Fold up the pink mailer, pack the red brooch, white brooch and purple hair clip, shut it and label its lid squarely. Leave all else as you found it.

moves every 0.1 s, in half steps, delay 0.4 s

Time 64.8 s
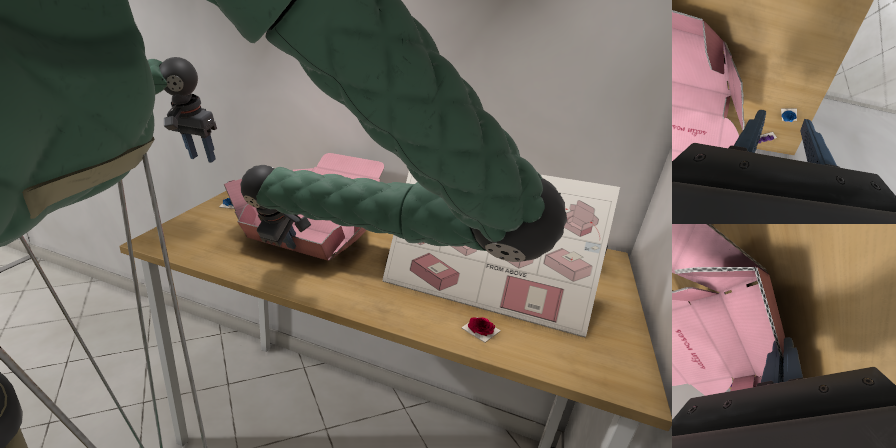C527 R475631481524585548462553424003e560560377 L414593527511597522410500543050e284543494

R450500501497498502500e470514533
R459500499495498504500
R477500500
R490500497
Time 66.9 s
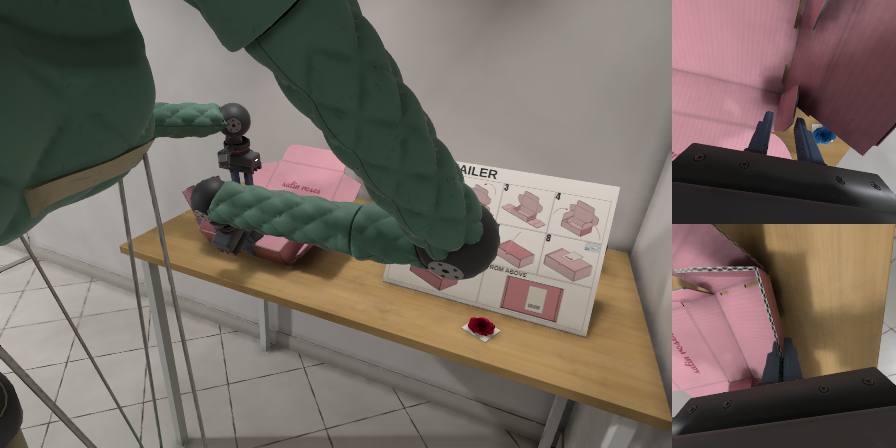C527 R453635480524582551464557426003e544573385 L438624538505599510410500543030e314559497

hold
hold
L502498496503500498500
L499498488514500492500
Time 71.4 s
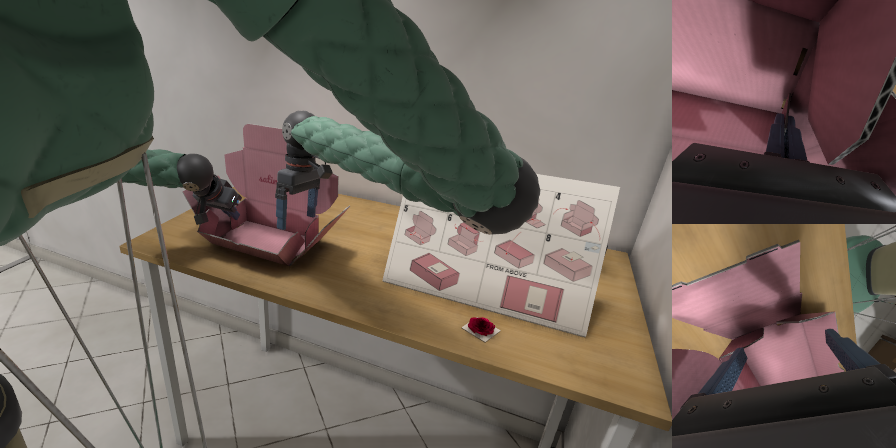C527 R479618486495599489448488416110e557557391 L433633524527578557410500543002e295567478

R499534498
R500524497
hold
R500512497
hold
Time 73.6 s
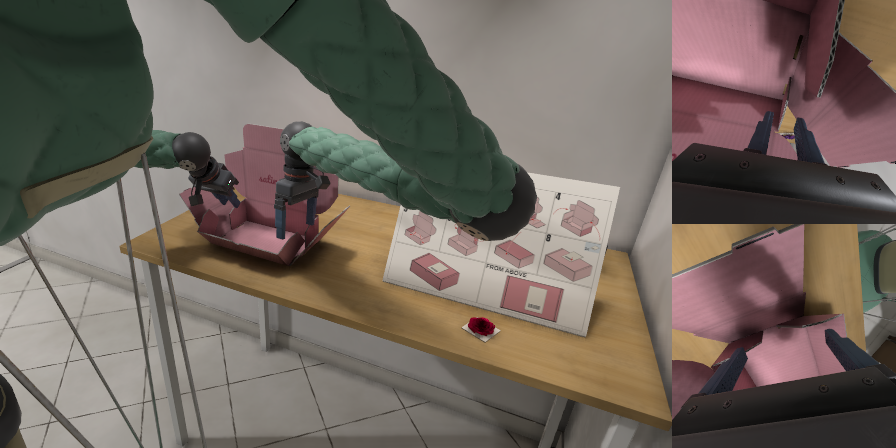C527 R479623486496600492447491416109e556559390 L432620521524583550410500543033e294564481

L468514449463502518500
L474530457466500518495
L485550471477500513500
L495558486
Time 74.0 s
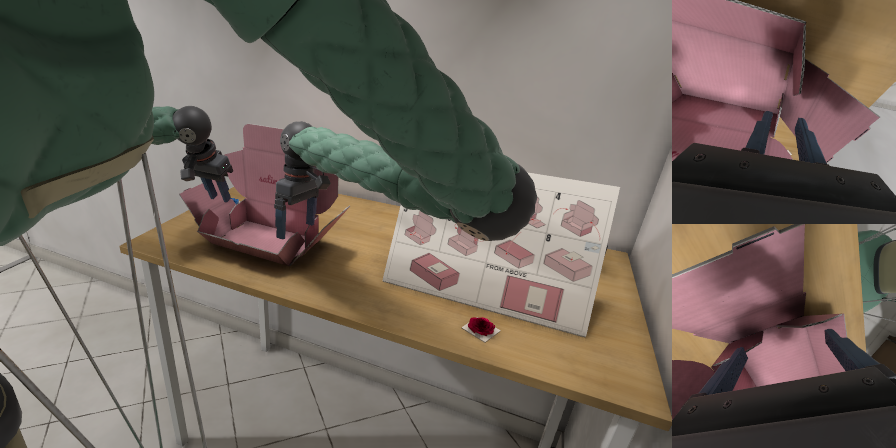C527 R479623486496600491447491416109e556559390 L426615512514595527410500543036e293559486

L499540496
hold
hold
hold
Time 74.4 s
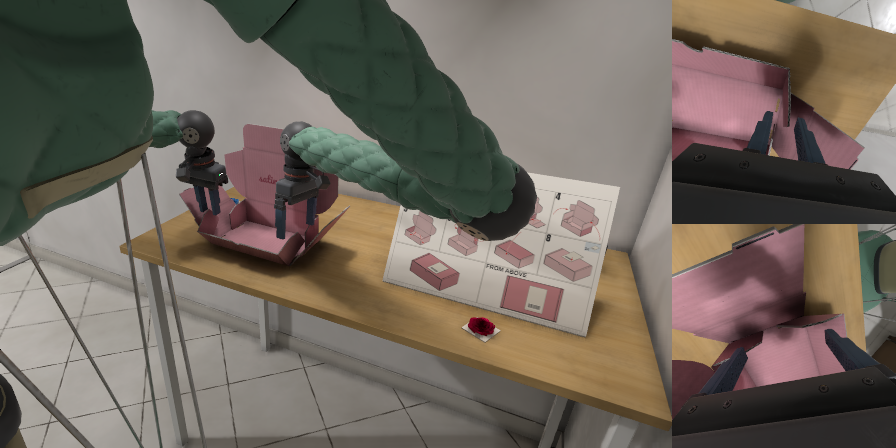C527 R479623486496600492447491416109e556559390 L422623505504600508410500544031e295560486

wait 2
L506498498500500500496
L509496495498500501483
L509498495
L508500497500498500486
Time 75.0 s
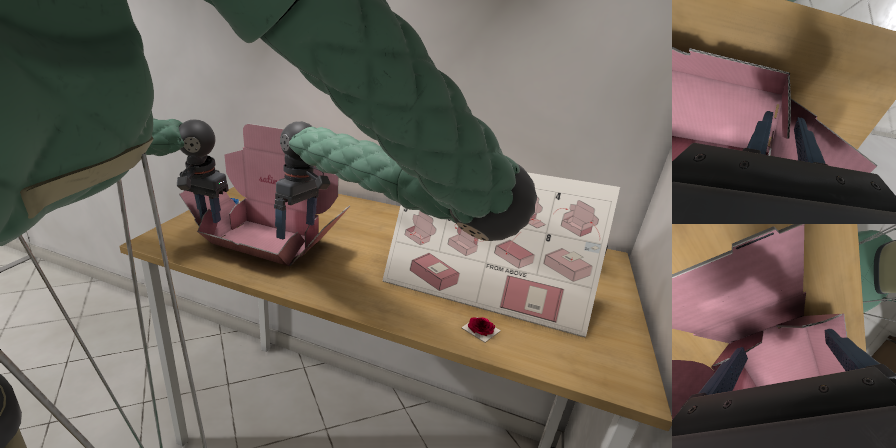C527 R479623486496600492447491416109e556559390 L422626505504600508410500544031e295561485

L505500496
hold
hold
L502498499498500501500
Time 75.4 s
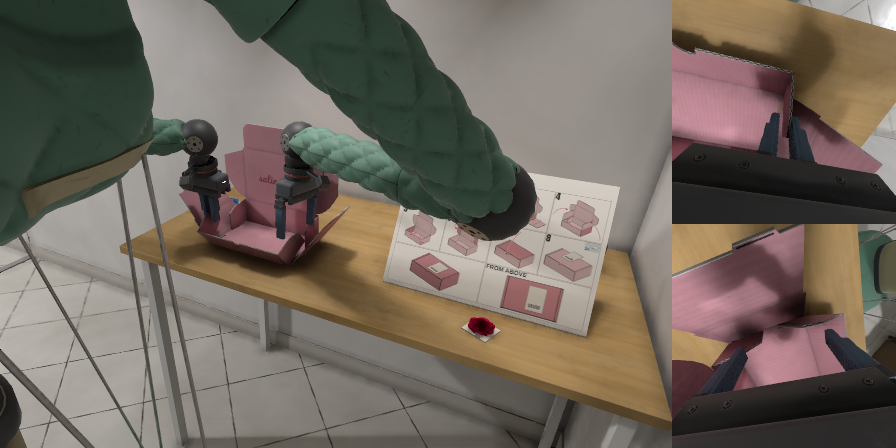C527 R479623486496600492447491416109e556559390 L423626504504600507410500544005e296562485

L502500503489500506500
L506504508479500511500
L507504512474500515500
L508506514475500514500
L509512515485500509500e536502518
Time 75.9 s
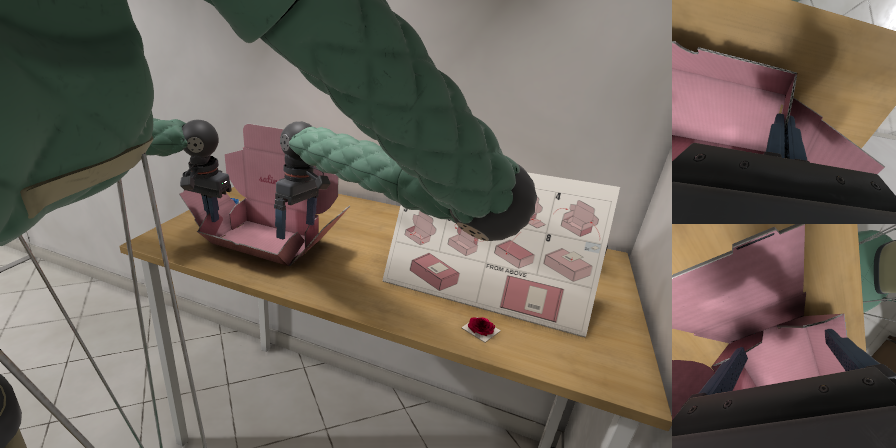C527 R479623486496600492447491416109e556559390 L424626504504600507410500543002e297562485

L509520518
L509528518
L509534518
L510544520
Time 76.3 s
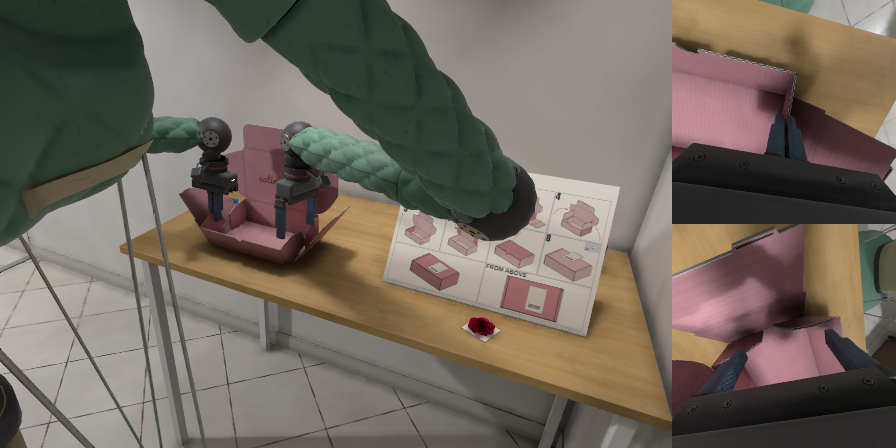C527 R479623486496600492447491416109e556559390 L425627506495599490410500544002e304563489

L509548518
L505538509
hold
hold
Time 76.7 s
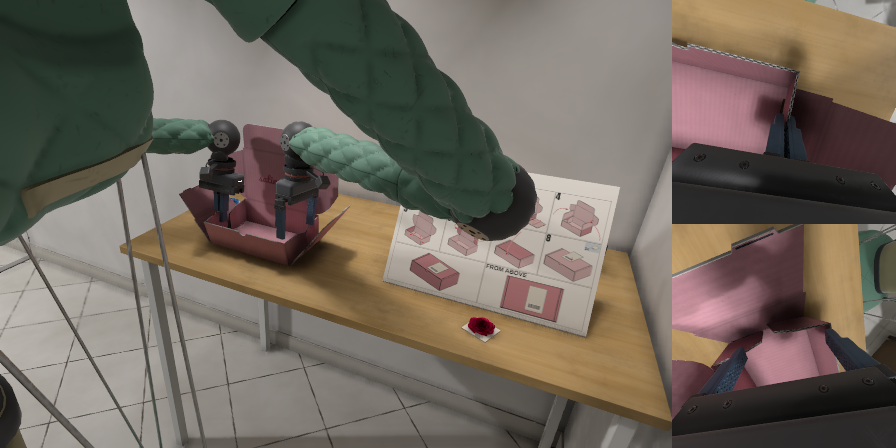C527 R479623486496600492447491416109e556559390 L427630511493599486410500544003e308563490

R501518494505502496500 L498516497
R501526494518502491500 L498516497502500499500
R501532494524500489500
R502532496521500489494
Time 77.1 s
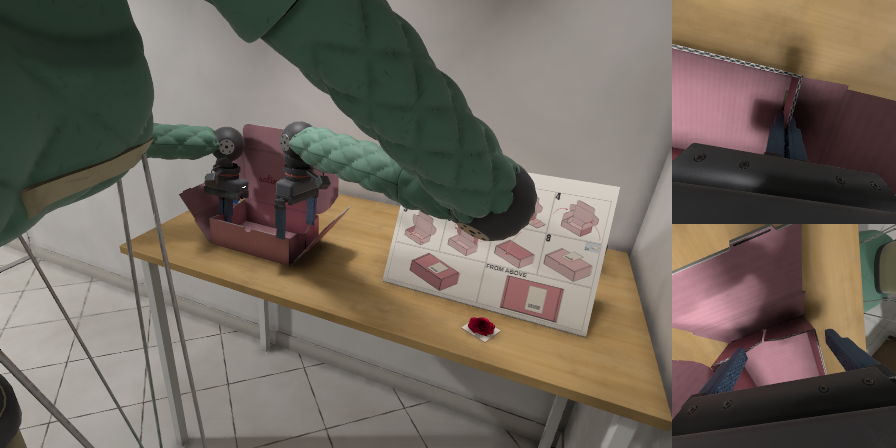C527 R479623486496600492447491416110e556559390 L429635514493599487410500544002e311565490

R503526498512500493500
R503520500
L498510497
L498504497502500499518
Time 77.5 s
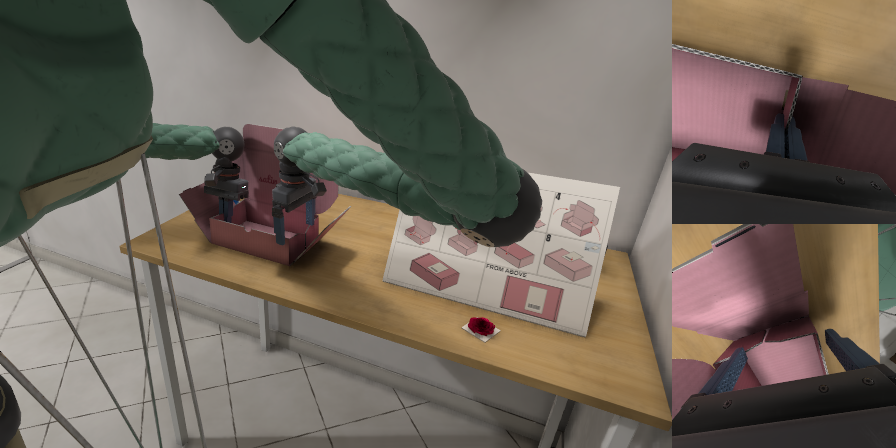C527 R479626486502600506447506416110e557560386 L429635514494599487410500544002e311565490

L498502497
hold
hold
hold
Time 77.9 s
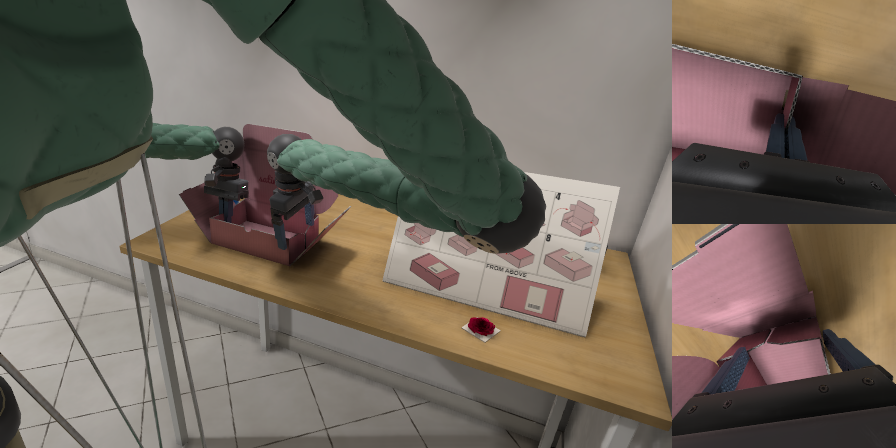C527 R479627487507599514448516416104e557561384 L429635514494599487410500544002e311565490

hold
L500492500501500502510
L500458500
L500422503502500499497
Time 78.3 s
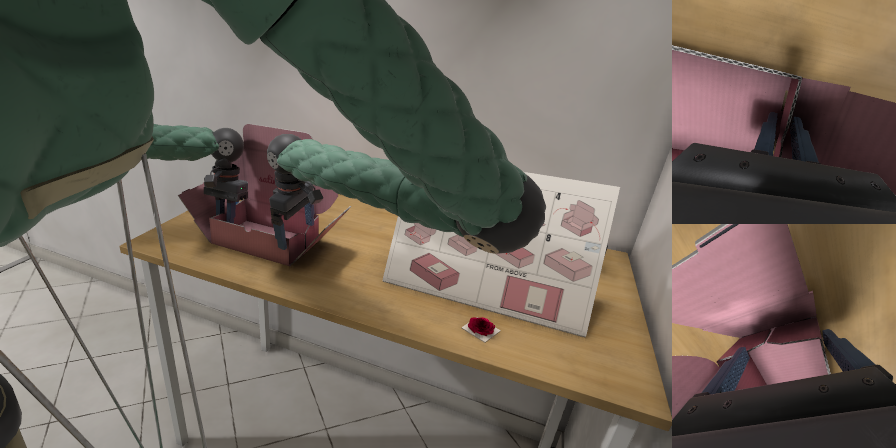C527 R479627487507599514447516416104e557561384 L428635514494599487410500544020e310565490

L486402518505500491500
L469406532511498484495e443456514
L451418548513498480500
L440432553514498479497
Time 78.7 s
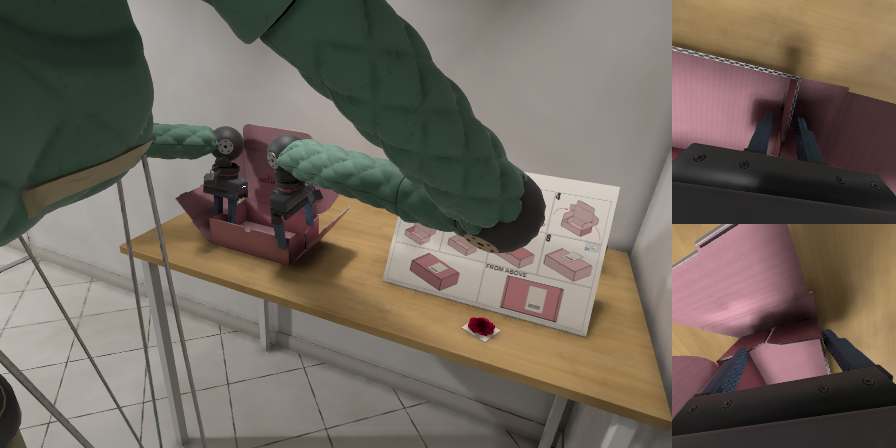C527 R479627487507599514447516416104e557561384 L428633513493599487410500544030e310564491

L428452560514498479500
L421470561514498479500
L418494561514500479500
L423508554513500480500
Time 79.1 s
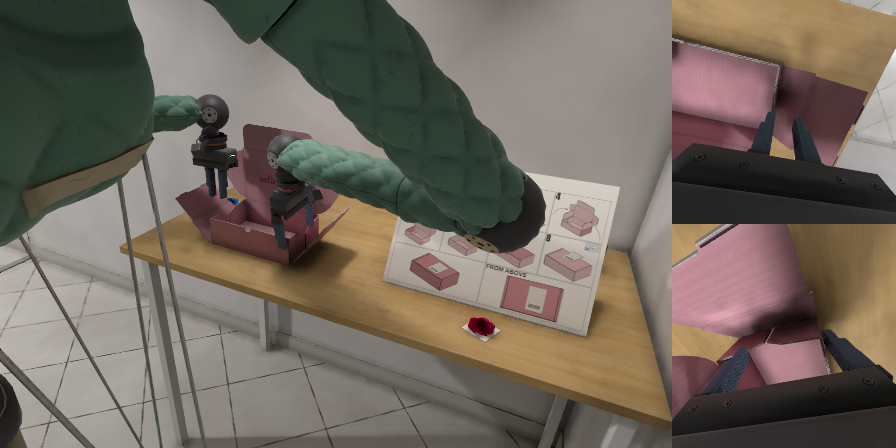C527 R479627487507599514447516416104e557561384 L423614520503600494410505543025e299555493

L452510532509500488500
R502516496 L483502511505498496497
L502500499
L503498498500500500500
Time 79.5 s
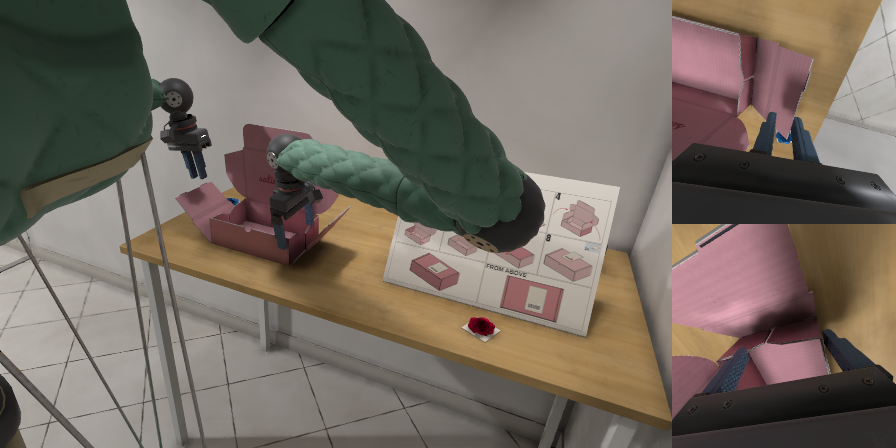C527 R479627487507599514447516416104e557561384 L407607532518598504411514543022e278545488

hold
hold
hold
L503530498500500497500
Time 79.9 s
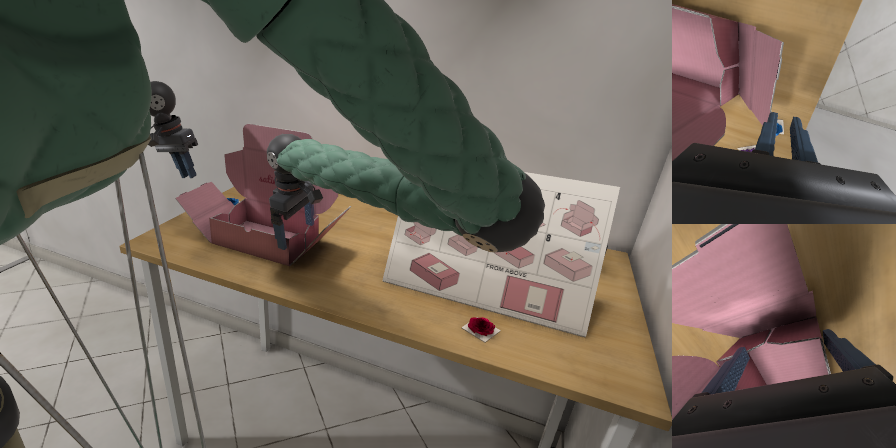C527 R479627487507599514447516416104e557561384 L400609537523597508412517543019e272541485

L506562498502498496500
L506578498502498493500e516532488
L509568498502498493511e514528489
L516522495502498493500
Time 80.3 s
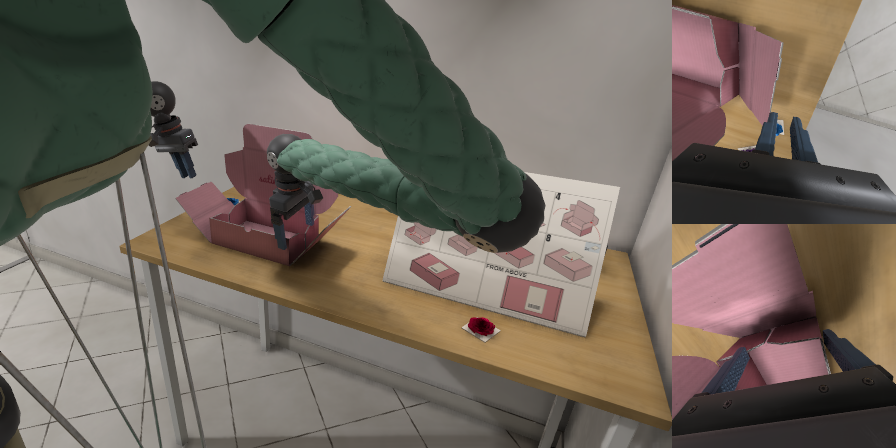C527 R479627487507599514447516416104e557561384 L400609537523597508412518544019e272541485

L531474488502500493521
L542450486501500492500
L550452479500498490531
L555462476500498487500
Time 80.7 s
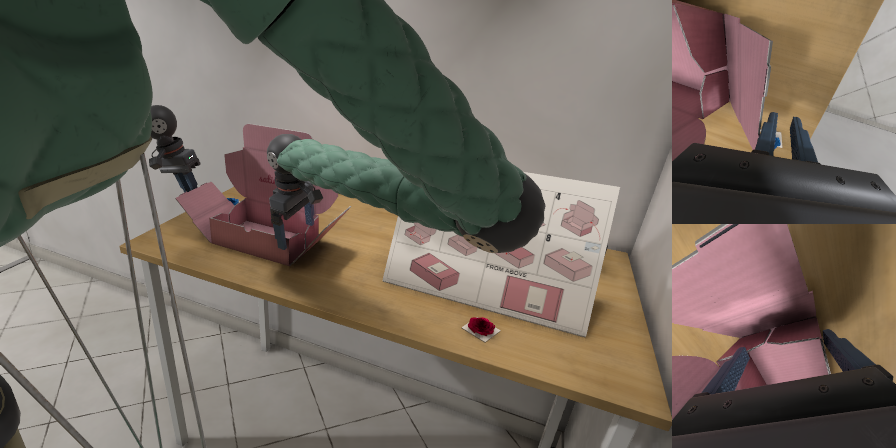C527 R479627487507599514447516416104e557561384 L402624537527596509412521543019e273546482

L552474475500498487500
L535484483
hold
hold
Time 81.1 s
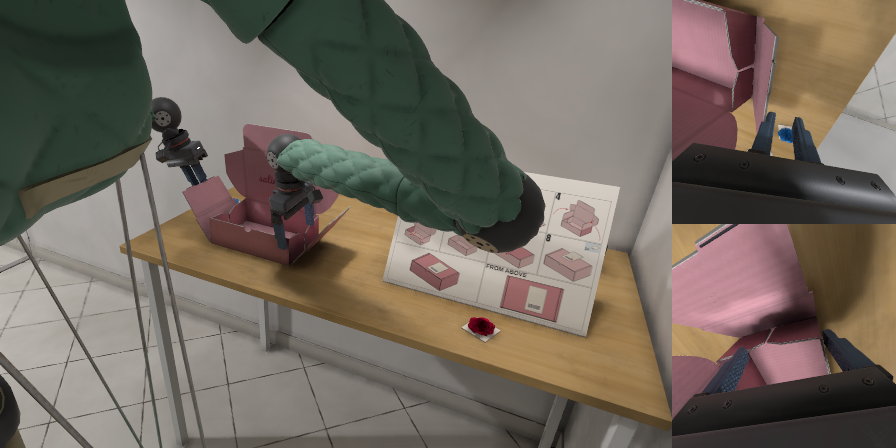C527 R479627487507599514447516416104e557561384 L411616534534594510413527542035e275548482

L510504493500502500500
hold
hold
L495510504496498508496
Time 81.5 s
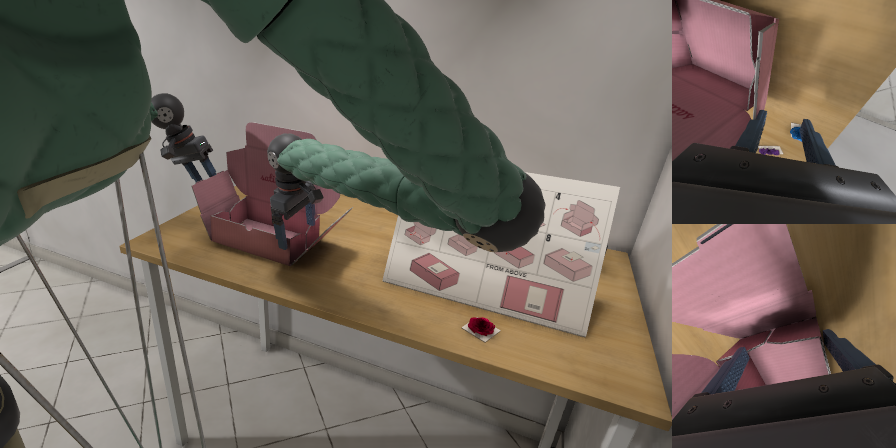C527 R479627487508599514447516417104e557561384 L415612532538592511414531541048e277550482

L485516517491494517489
L491520525485490524500
L502520529482486529483
L512520526482484532500
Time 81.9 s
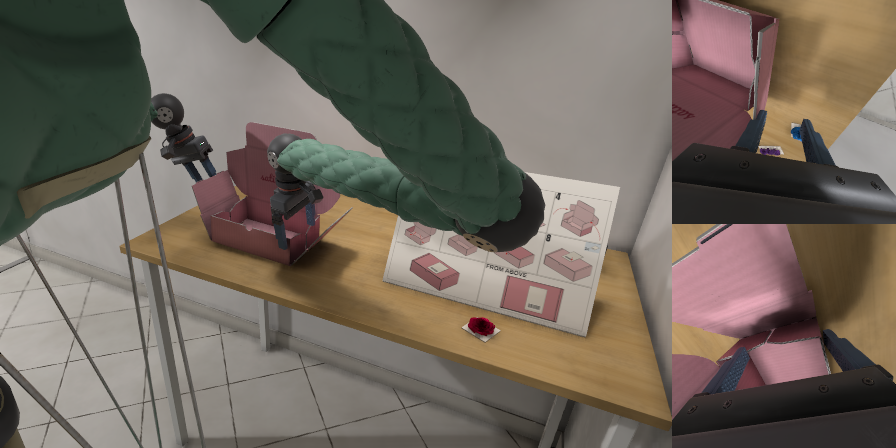C527 R479627487508599514447516417104e557561384 L415612532538592510414531541048e277550482

L521522521483484531504
L534514502489490519500
L536498488494496505500
L527496482
